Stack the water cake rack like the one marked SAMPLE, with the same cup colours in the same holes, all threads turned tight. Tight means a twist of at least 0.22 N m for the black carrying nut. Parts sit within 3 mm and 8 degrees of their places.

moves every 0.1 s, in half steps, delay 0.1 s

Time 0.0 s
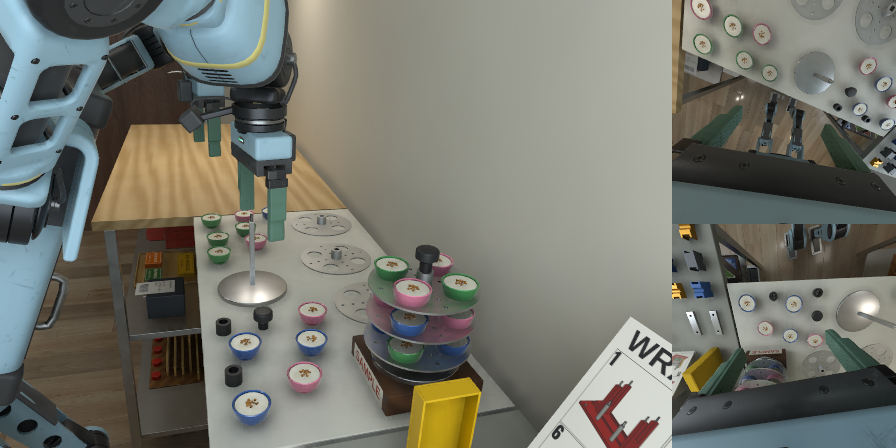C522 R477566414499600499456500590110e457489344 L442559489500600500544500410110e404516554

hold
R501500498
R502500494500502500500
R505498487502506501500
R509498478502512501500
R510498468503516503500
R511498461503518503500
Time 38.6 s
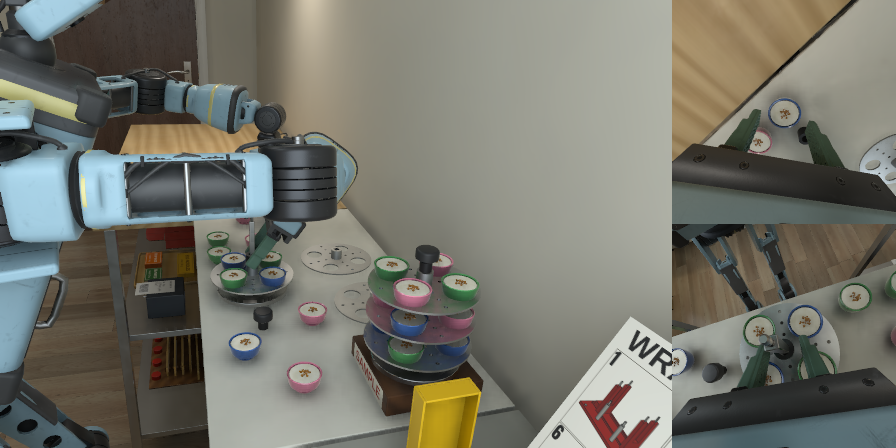C522 R463610473444582489481500598042e491547404 L463614570500600500578500437063e387546571

R522468504
R539444509
R540452513500506500500
R536476523500516500500
R552498548499540502500e494500515
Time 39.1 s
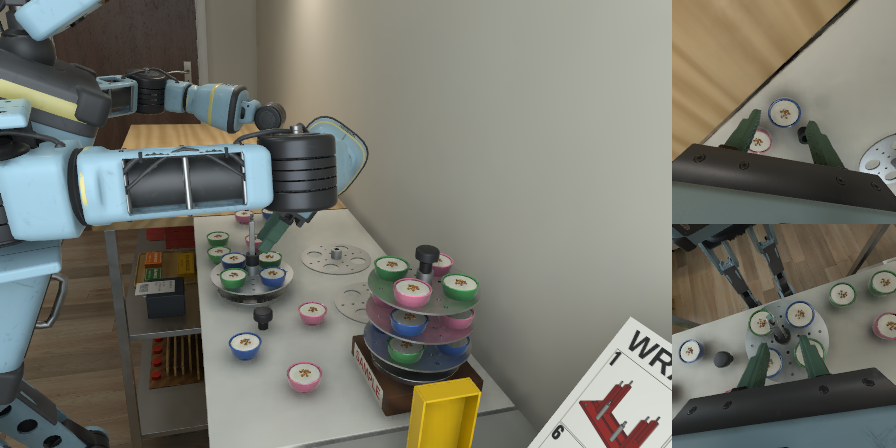C522 R470601476444582491484500599042e490543405 L463614570500600500578500437063e387546571

R573516578499568502500
R586530598500586500500
R592540606500594500500
R594542607503596499500e485526539
R589542601503592499500e480522546
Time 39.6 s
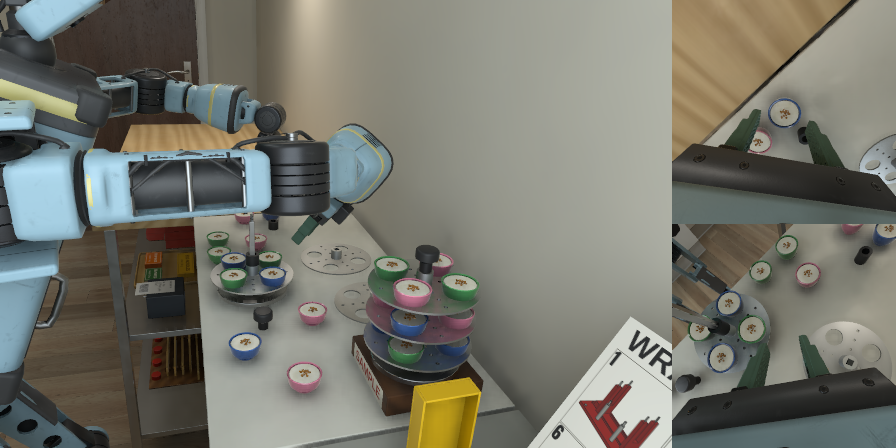C522 R491607499450582529551501586042e487550415 L463614570500600500578500437063e387546571

R572532579501574498500
R548520553501550498500
R526510527501526498500
hold
R501502503
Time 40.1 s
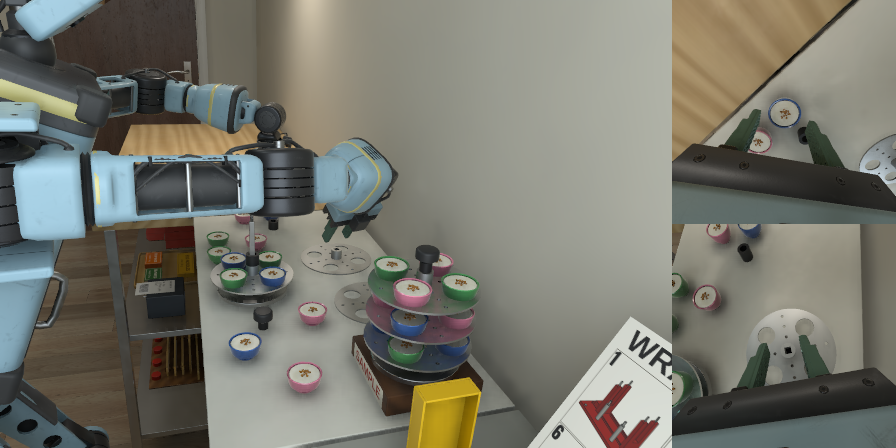C522 R505613514470582549585500552042e483553422 L463614570500600500578500437063e387546571

hold
hold
hold
hold
R500510500
R498522499
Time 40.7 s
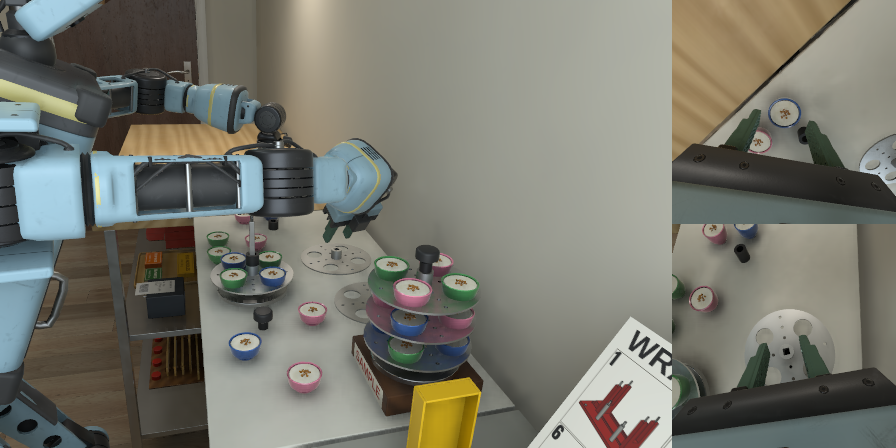C522 R504613515470582549585500552042e483553422 L463614570500600500578500437063e387546571

R498536499
R498542499500502500500
R498536499
R500522500
R500512500
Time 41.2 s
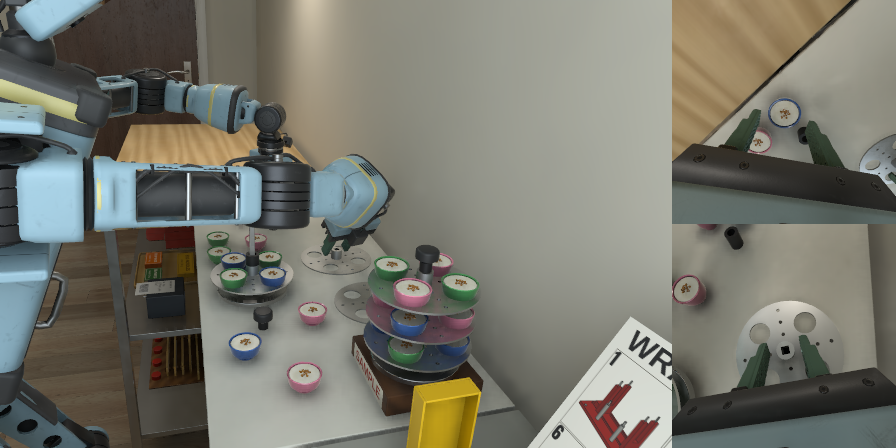C522 R504622514471582549586500551042e482559423 L463614570500600500578500437063e387546571

R500504500
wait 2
R500500500500500500460
R500500500500500500460
R500500500500500500460
hold
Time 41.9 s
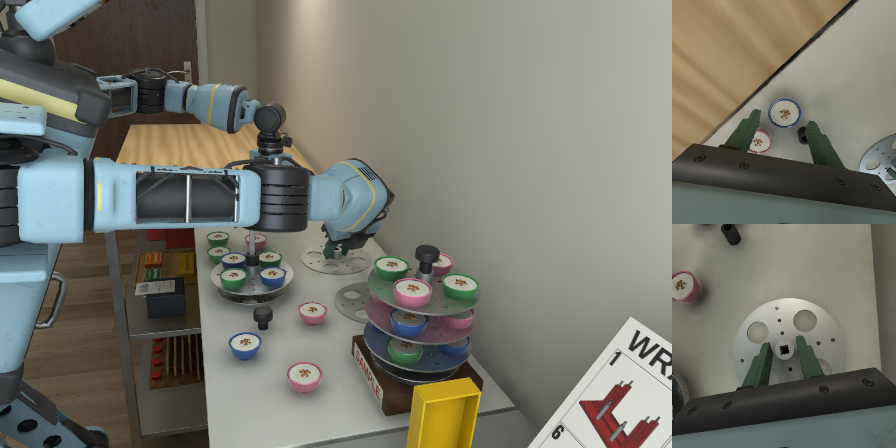C522 R504623514471582549586500551024e481559423 L463614570500600500578500437063e387546571

hold
hold
R500490500
R500470500
R497456497500496500500
R492456493500492500500
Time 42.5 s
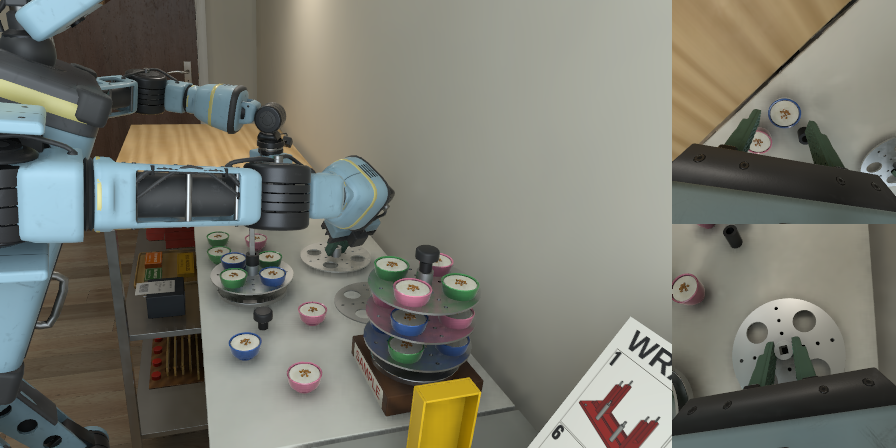C522 R504619514471582549586500552023e483556422 L463614570500600500578500437063e387546571

R479444481502484501500e518460475
R464420467500470500500e522444461
R452402453500460500500e521438457
R443398448499456502500e516440459
R441394447499454502500e510442468
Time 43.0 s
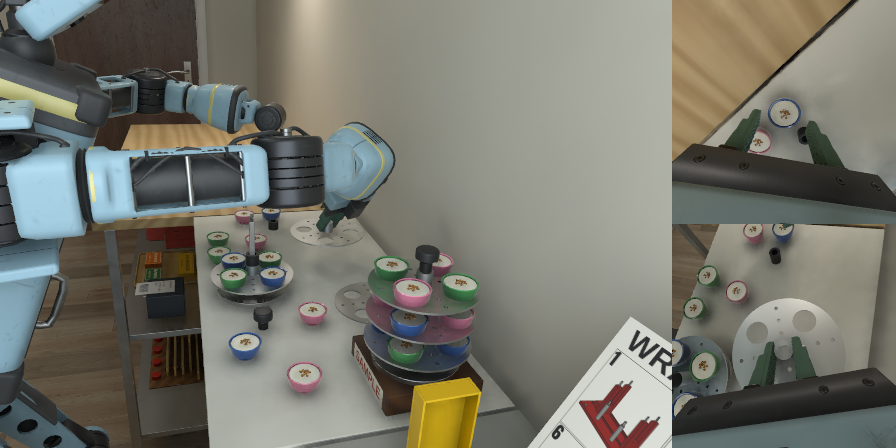C522 R496600506460582541571499571023e488542412 L463614570500600500578500437063e387546571

R439398446499452502500e505446472
R437414441500446500500
R428444431500440500500
R418476423499432502500
R413500415497426501500e504494478
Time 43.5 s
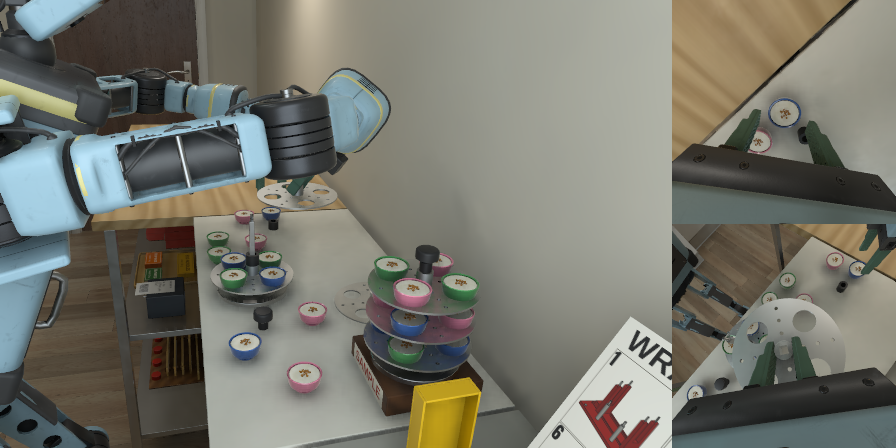C522 R478578489446582517529499596023e489533404 L463614570500600500578500437063e387546571

R421512422498434499500
R443510443500450500500
R465506467499470502500
R486504486
hold
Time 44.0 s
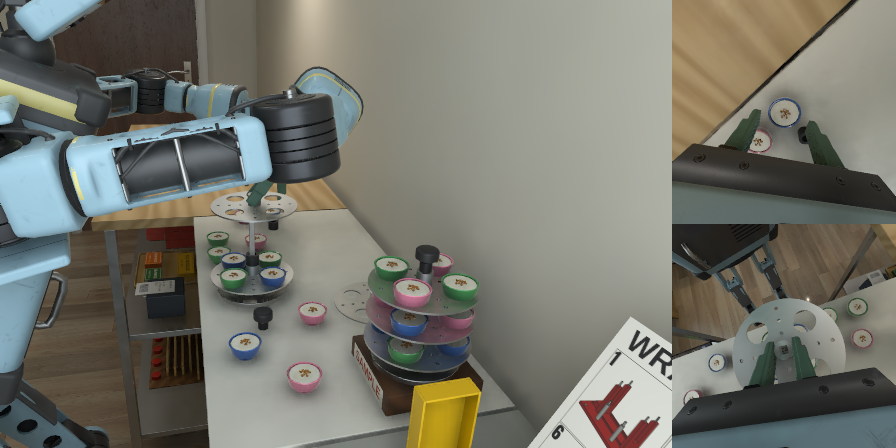C522 R463580474444582491484500599023e490533402 L463614570500600500578500437063e387546571

hold
hold
R500500500500498500500
hold
R500500500500500500500
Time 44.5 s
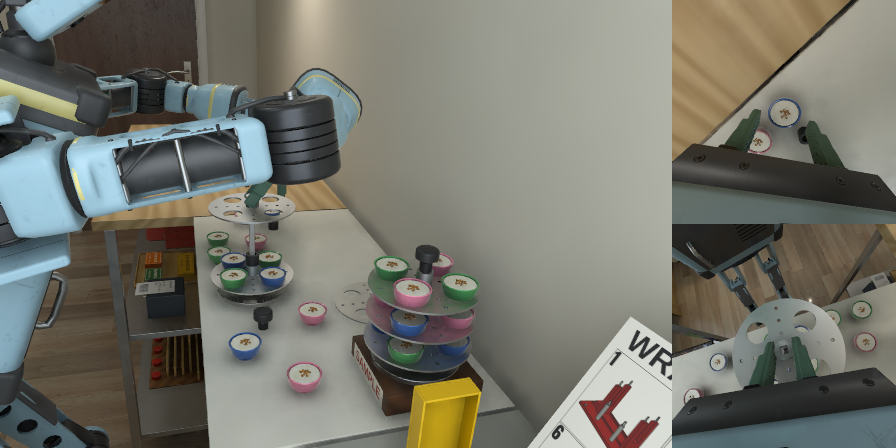C522 R463580474443582491483500599023e490533402 L463614570500600500578500437063e387546571

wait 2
R498504499 L500510500
R499510497 L500522500
R499518497 L500534500
R501526498 L502540501
R500532500 L502534501
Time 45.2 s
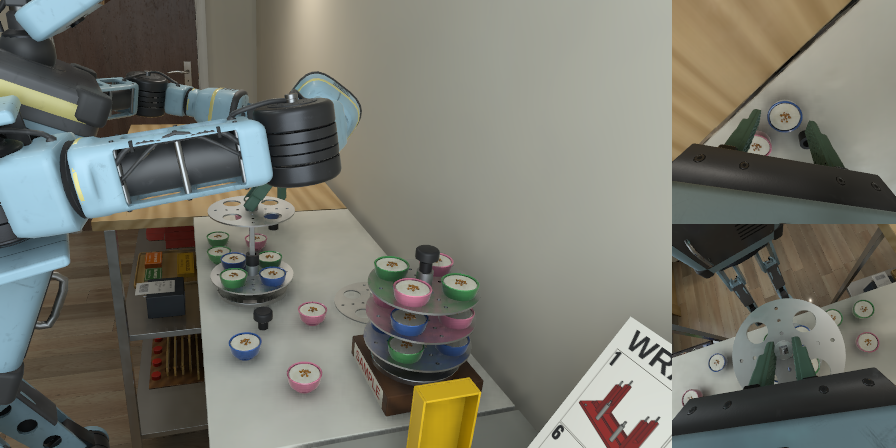C522 R462583474443582491483500599023e491535401 L463619570500600500578500437063e387549570

R500536500 L501522498e505502498
R500548500e501518503 L501510498
R500562500e501524503
R500564500
R502558501 L499500502
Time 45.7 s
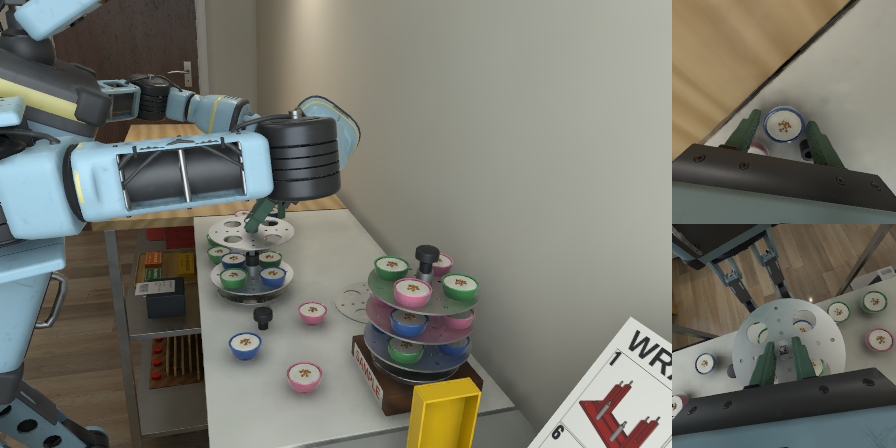C522 R462596473443582491483500599023e491541402 L463623570500600500578500437063e388549570

R502540501
R500522500
hold
hold
hold
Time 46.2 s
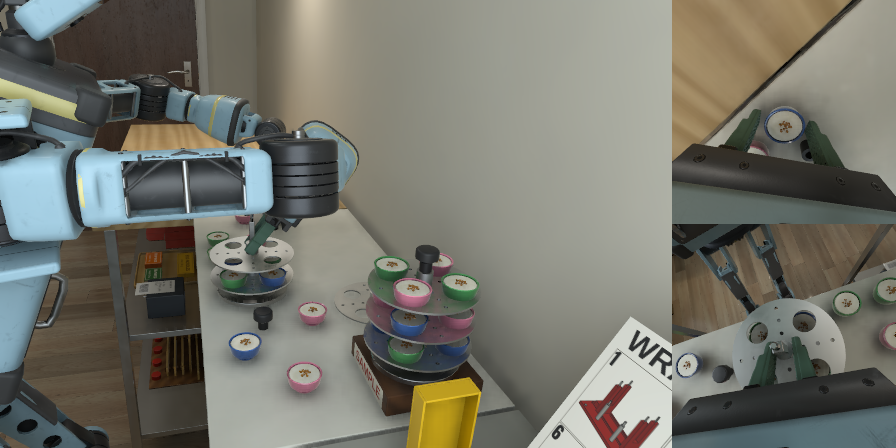C522 R462604474443582491483500599023e491545402 L463623570500600500578500437063e388549570

hold
R500500500500500500540 L500500500500500500460
L500500500500500500460
L500500500500500500460
L500500500500500500490
L500500500500500500490
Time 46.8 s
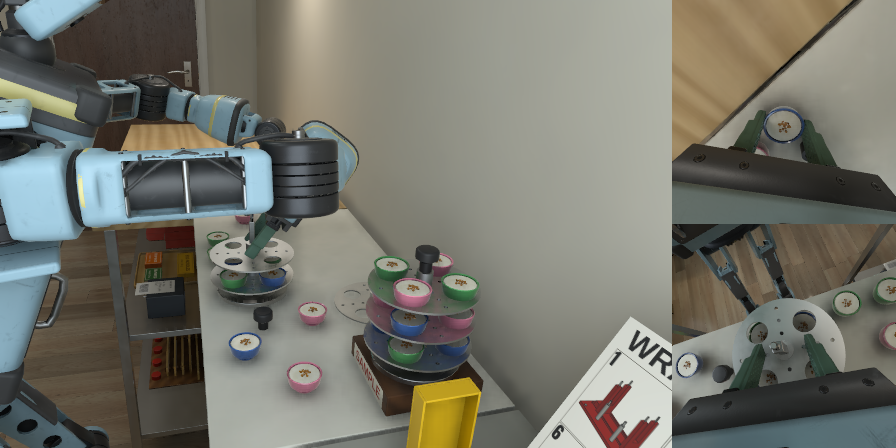C522 R462604474443582491483500599063e491545402 L463623570500600500578500437050e388549570

L500500500500500500490
R512484502 L500490500
R533454504 L500470500
R540444503501502498500 L500460494
R530462494502502494500 L501466481
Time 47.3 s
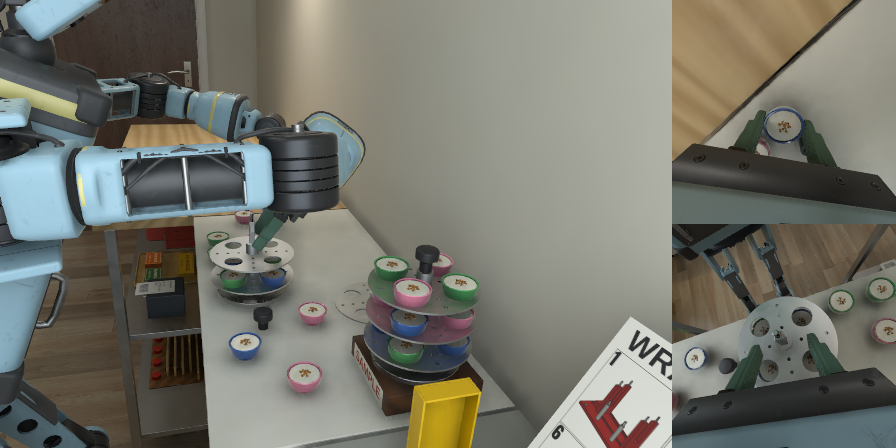C522 R468596474444582491484500599063e491541402 L463618570500600500578500438050e387547571

R528486468502506484500e507466460 L504466457
R535504432502514467500 L508458424
R542518403504520452500 L512454397
R542530386503522443500 L513452385e534474483
R541536379500524444500 L511456384e538470478
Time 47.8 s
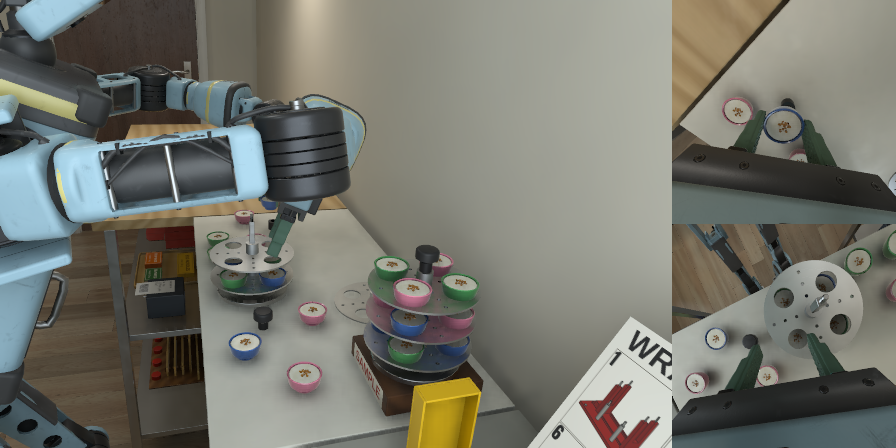C522 R478598455474597499498500600063e492531379 L465607549500600500578500437050e391542569

R539536378499524452500 L510456386499500502500e542470474
R539534378498524467500 L513464385
R538538375498524484500 L512478380
R538536375498526495500e461524384 L514486377
R535536376498524499500 L514494377
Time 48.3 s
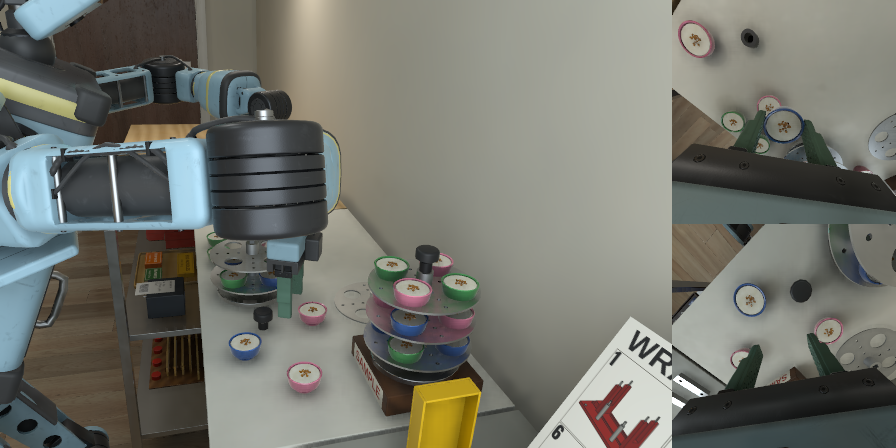C522 R488608421500600501521499598063e485532346 L469599516500600500578500438050e405537559

R530530396498520499500 L513500378e566494442
R521524423498514499500 L513502378e563494437
R513512456498508499500 L510500397e553496441
R507504483500504500500 L507498426e537498454
L504502457
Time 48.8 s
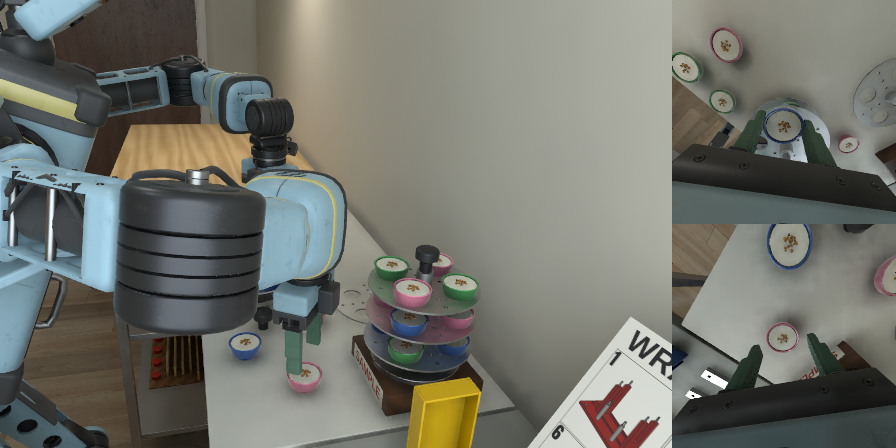C522 R493613403500600501532499595063e476537330 L472599488500600500578500438050e420536544

hold
L499500497
hold
L500500500
hold
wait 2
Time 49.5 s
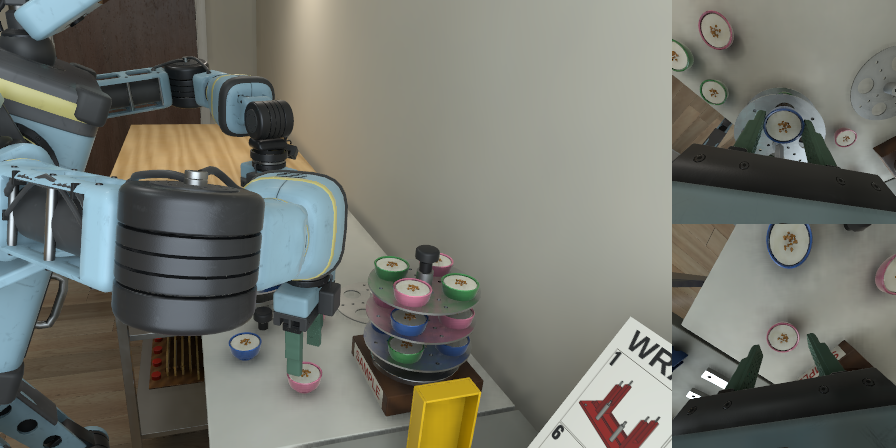C522 R493613404500600501533499595063e476537331 L472599485500600500578500438050e421536543

R501508498 L502506501
R501520496 L502514501
R501534496 L502524501
R503542497 L504526501
R501534498 L502522501
R500522500498500499500 L500512500
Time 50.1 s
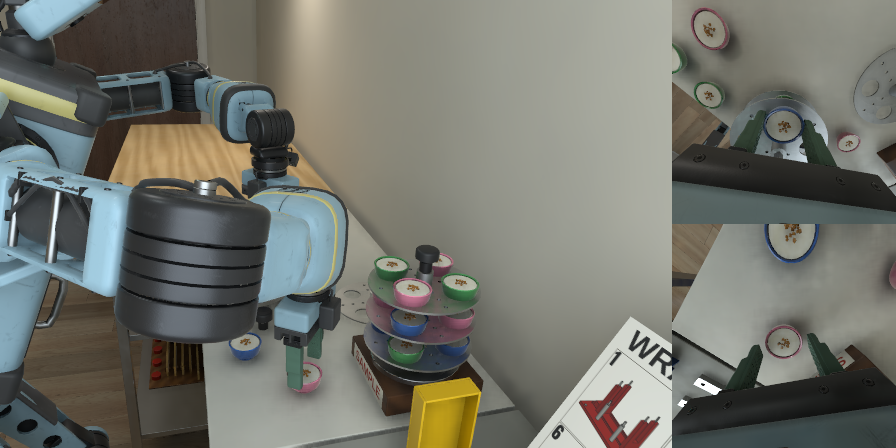C522 R494621403500600500533500595063e477540331 L473604486500600500578500437050e422539543

L500504500
L500502500
R500500500
hold
R500500500500500500460 L500502500502500501513
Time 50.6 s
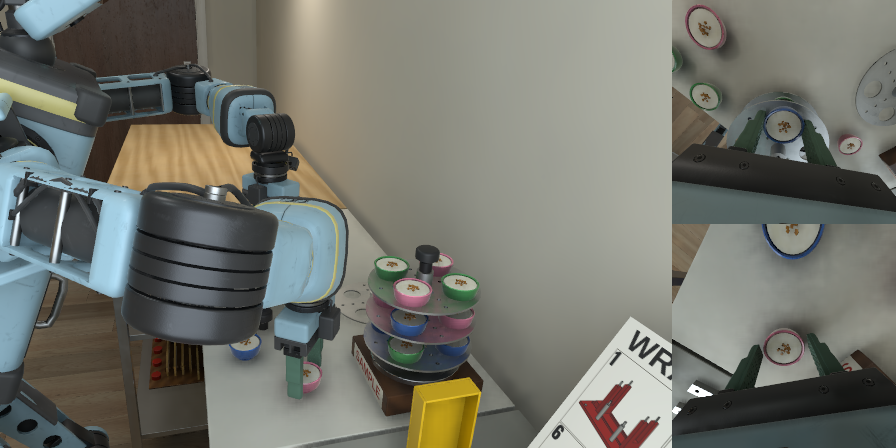C522 R494623403500600500533500595063e478541332 L473605486500600500578500437050e422539543

R500500500500500500460
R500500500500500500460 L500502500500500500500
R500500500500500500490
R500496500500500500490 L500494500
R500480500500500500490 L500472500
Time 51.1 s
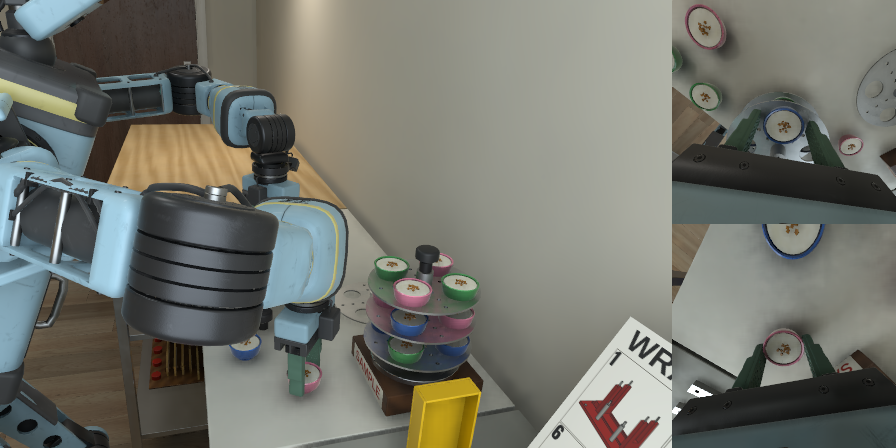C522 R494623403500600500533500595050e478540332 L472605486500600500578500437063e422539542

R499462502 L499450502
R497460514500502500500e502480505 L496456511500498500500
R490462531e513476522 L489478528500494500500e485482518
R481454566499504502500e530468550 L480498563500484500500e460492547
R471442598502508501500e542458581 L470512600500474500500e439502569
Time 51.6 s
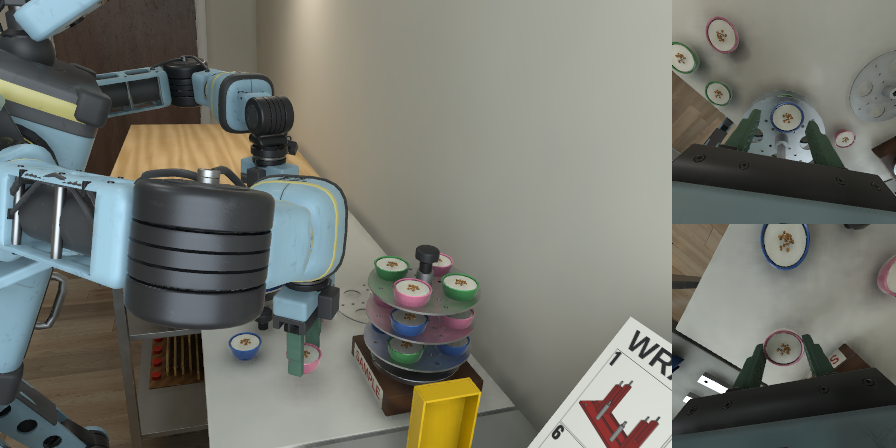C522 R492613408500600500534500594050e480535337 L471597490500600500580500440063e417535548

R464438619500510500500 L459526623500470500500e422512579
R462440625500510500500 L456530629500468500500e415514574
R462456627502510501500 L456530629500466500500e412516567
R463474629502510501500 L456532629500466500500e411516558
R461488633501510503500 L456532631500466500500
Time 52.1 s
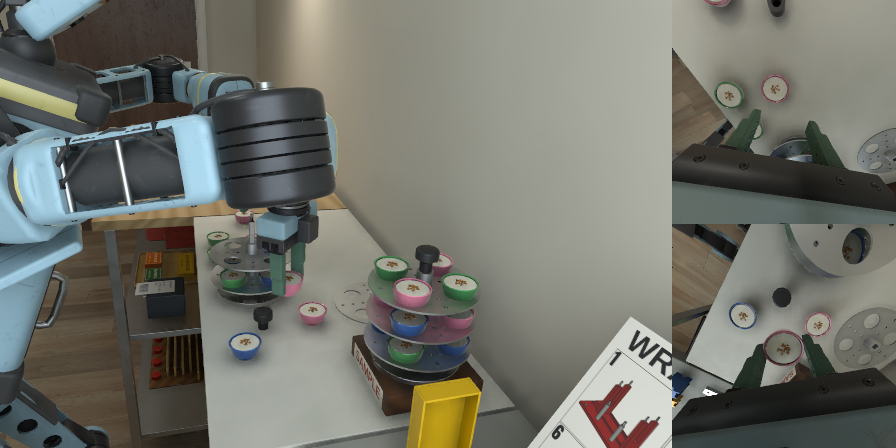C522 R483599440500600500543500591050e490524369 L460604523500600500594500466063e394538567

R461494629502510501500 L458530632500466500500
R470502600 L456532629500466500500
R481500566502504501500 L459530622502468501500e429512524
R490500531 L468522593502476501500
L481512561500484500500
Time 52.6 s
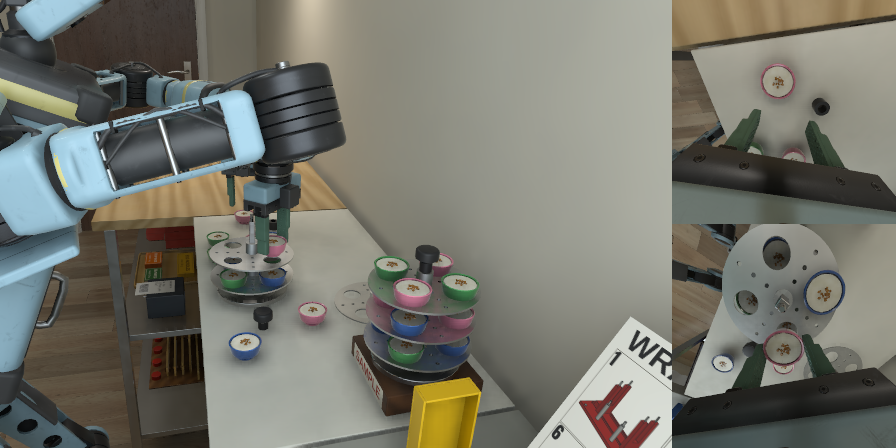C522 R475598466499600500548500588050e490524393 L448612557500600500600500497063e374543575

R503500499501500498500 L490506531
hold
L500500500502500501500
hold
hold
